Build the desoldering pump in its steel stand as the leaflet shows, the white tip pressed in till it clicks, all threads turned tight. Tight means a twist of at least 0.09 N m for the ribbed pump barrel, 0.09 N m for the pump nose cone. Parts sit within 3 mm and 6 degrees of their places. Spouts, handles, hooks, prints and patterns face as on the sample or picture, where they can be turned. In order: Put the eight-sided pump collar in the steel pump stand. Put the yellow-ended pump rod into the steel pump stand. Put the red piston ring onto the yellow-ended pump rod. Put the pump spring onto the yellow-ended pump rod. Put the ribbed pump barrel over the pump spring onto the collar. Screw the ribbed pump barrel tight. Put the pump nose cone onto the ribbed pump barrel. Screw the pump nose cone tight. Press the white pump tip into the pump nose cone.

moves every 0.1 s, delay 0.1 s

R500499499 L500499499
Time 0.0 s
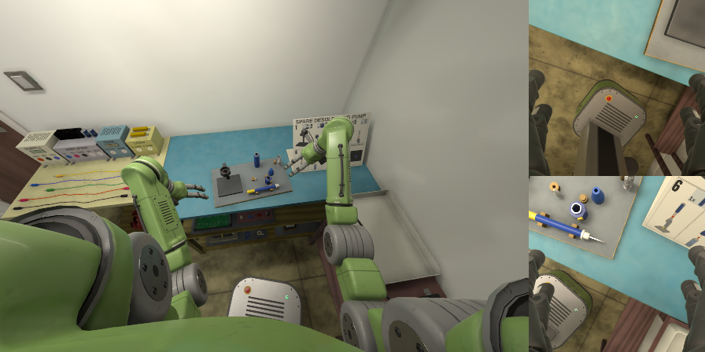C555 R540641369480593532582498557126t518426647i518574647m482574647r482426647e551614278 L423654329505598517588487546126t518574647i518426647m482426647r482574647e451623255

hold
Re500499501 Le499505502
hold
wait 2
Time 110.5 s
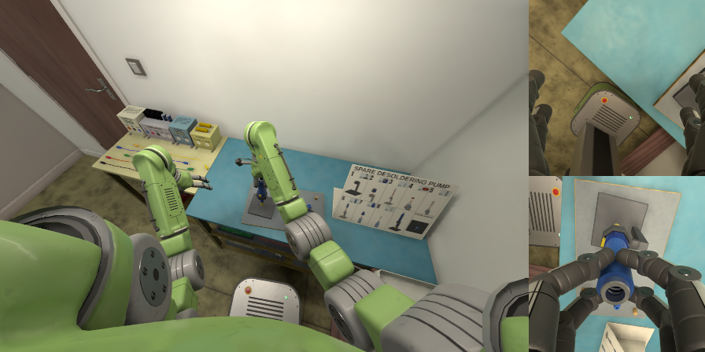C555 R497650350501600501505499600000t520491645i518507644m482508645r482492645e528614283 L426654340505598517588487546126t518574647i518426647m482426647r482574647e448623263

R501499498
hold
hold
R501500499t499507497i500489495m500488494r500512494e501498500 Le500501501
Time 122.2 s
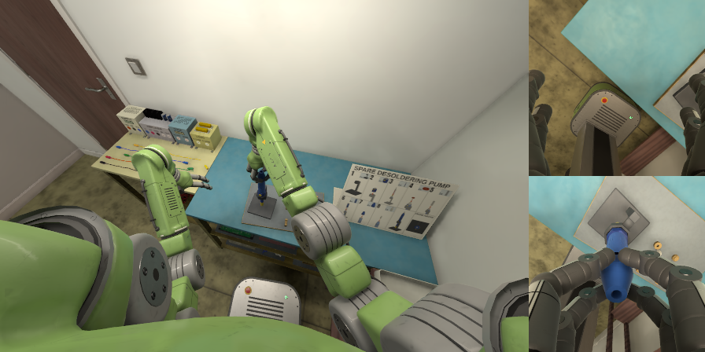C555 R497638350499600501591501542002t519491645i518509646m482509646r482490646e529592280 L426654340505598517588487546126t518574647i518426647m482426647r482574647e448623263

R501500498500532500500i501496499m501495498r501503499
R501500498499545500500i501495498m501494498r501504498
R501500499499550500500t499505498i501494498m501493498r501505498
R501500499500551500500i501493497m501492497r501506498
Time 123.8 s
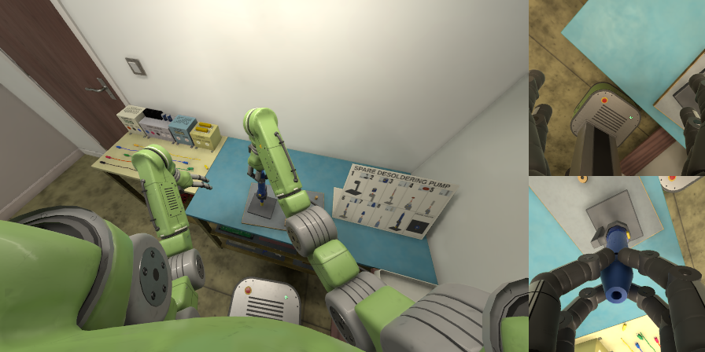C555 R497639350500600501427500431002t519491645i518509646m482509646r482490646e527604284 L426654340505598517588487546126t518574647i518426647m482426647r482574647e448624264

R501499499500552500500i501496499m501495498r501503499
R501499499500552500500i501496498m501494497r501504498
R501499499500551501500t499505498i501494498m501493497r501505498
R501499499500552501500i501494497m501492497r501506498
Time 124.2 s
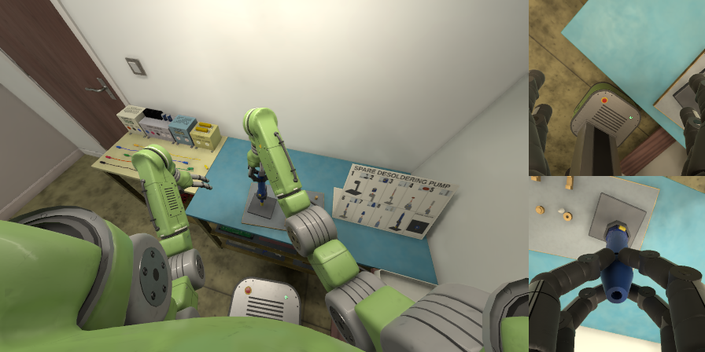C555 R497639350500600501400500503002t519491645i518509646m482510646r482490646e527605284 L426654340505598517588487546126t518574647i518426647m482426647r482574647e448624264

R501499499500552501500i501494498m501492497r501506498
R501499498500552501500i501494498m501493497r501506498
R501499498500551500500i501494498m501493497r501505498
R501499499500551500500i501494498m501493497r501505498
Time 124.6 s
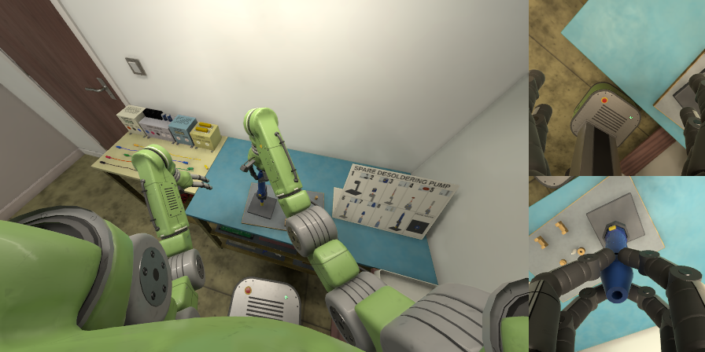C555 R497639350499600501431499573002t519491645i518509646m482510646r482490646e528605284 L426654340505598517588487546126t518574647i518426647m482426647r482574647e448624263

R501499499500552501500i501494497m501493497r501505498
R501499499500552501500t499504498i501496498m501494498r501504498
R501499498500552500500t500501499i500498499m500498499r500501499
R501499498500549500500t500499500i500501500m500501500r500499500
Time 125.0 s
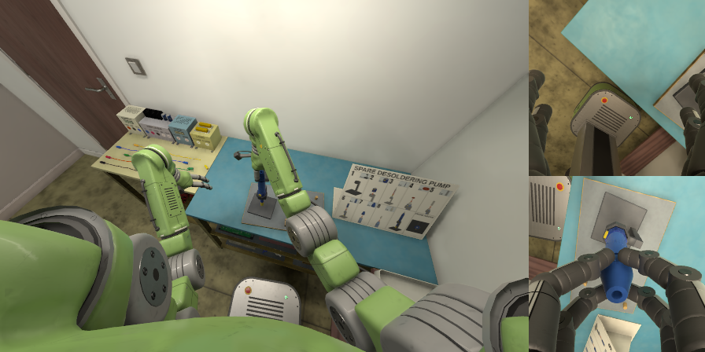C555 R497639350499600501502499600002t519491645i518509646m482510646r482490646e528605284 L426654340505598517588487546126t518574647i518426647m482426647r482574647e448624263

R501501499500530500500t500499500i500501500m500501500r500499500
R501502499500510500500t500498500i500502500m500502500r500498500
Rt500497500i500503500m500503500r500497500
R501502498500500500500t500493500i500508500m500507500r500493500
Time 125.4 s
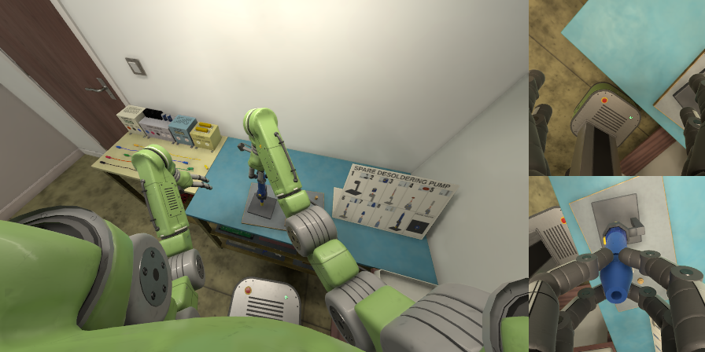C555 R497639350500600501547500588005t519489645i518510645m482511646r482489645e527605284 L426654340505598517588487546126t518574647i518426647m482426647r482574647e448624264

Rt499491501i500511501m500510501r500490501
R501500499i500511501r500490501
Rt500497501i500506501m500504501r500496501
R501497498500496500500i500501500
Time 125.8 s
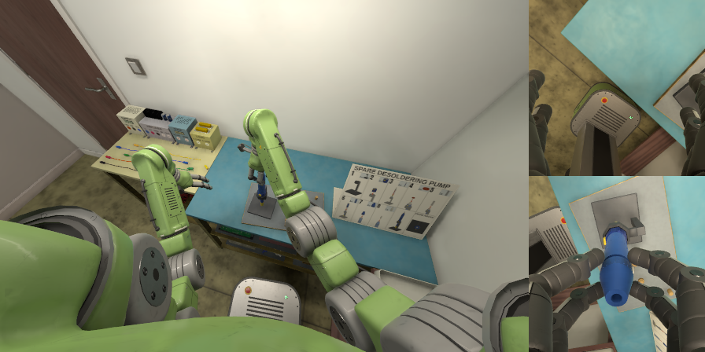C555 R497640350500600500547500588023t518481646i518519646m482519646r482480646e527605284 L426654340505598517588487546126t518574647i518426647m482426647r482574647e448624263

R501495498500488500500i500499500
R501494499500474500500r500501500
R501496499500459500500
R501499499500450500500
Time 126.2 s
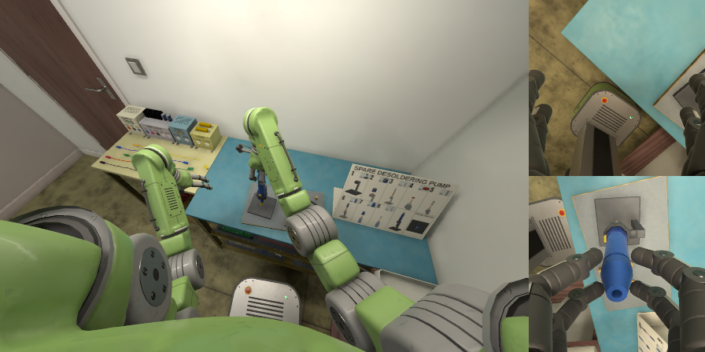C555 R497638350500600500528500596025t519480647i518521646m482520647r482479646e527603284 L426654340505598517588487546126t518574647i518426647m482426647r482574647e448624263

R501500498500447500500
R501499498500447500500
R501499499500447500500
R501499499500447500500
